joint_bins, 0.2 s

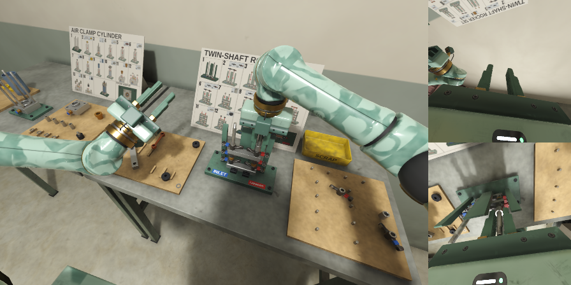R joints 84 6 -71 77 120 -131 -61, 508 0 151, 0 -1 -100, -8 -100 1, 16. L joints 94 75 -123 127 -60 -68 132, 497 250 278, 83 -42 37, 20 84 50, 30. Torso joints 335. Base. Camera 144 22 522, 66 19 -72, 27 -96 0

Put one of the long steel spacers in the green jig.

128 128 128 128 128 128 128 71 128 128 128 128 128 128 128 69 128 128 128 128
